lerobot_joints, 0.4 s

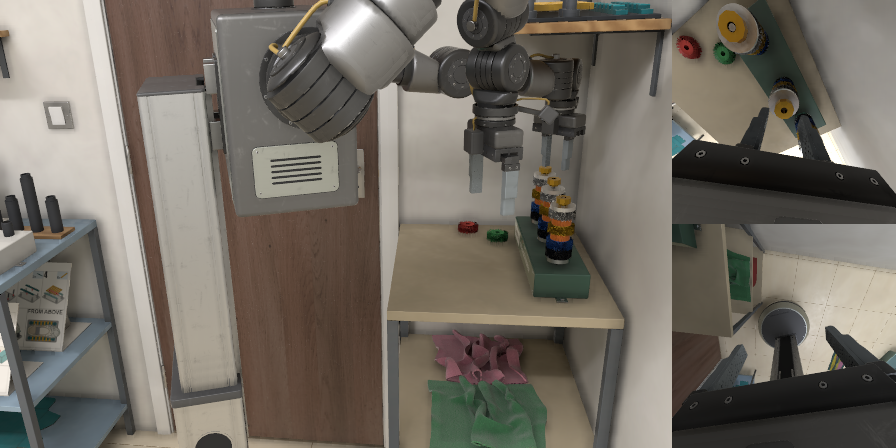R joints 134 0 -134 130 -32 12 -152, 378 -89 341, 0 0 -100, 0 -100 0, 110. L joints 76 0 0 14 47 -90 160, 732 310 263, 0 0 -100, 44 -90 0, 41. Torso joints 928. Base. Camera -60 -998 670, 18 92 -35, 98 -20 -4
{"right_j1.pos": 134.1, "right_j2.pos": 0.4, "right_j3.pos": -133.6, "right_j4.pos": 130.1, "right_j5.pos": -32.4, "right_j6.pos": 12.4, "right_j7.pos": -151.8, "right_grip.pos": 100, "left_j1.pos": 76.0, "left_j2.pos": -0.5, "left_j3.pos": -0.2, "left_j4.pos": 14.4, "left_j5.pos": 46.8, "left_j6.pos": -90.4, "left_j7.pos": 160.0, "left_grip.pos": 38, "t1.pos": 927.7, "forward.pos": 0.0, "left.pos": 0.0, "turn_left.pos": 0.0}

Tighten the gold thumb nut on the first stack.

{"right_j1.pos": 134.0, "right_j2.pos": 0.4, "right_j3.pos": -133.7, "right_j4.pos": 129.9, "right_j5.pos": -32.4, "right_j6.pos": 12.5, "right_j7.pos": -152.0, "right_grip.pos": 100, "left_j1.pos": 75.7, "left_j2.pos": -0.3, "left_j3.pos": 0.5, "left_j4.pos": 14.0, "left_j5.pos": 44.1, "left_j6.pos": -89.5, "left_j7.pos": 162.4, "left_grip.pos": 38, "t1.pos": 927.7, "forward.pos": -0.1, "left.pos": 0.0, "turn_left.pos": 0.0}
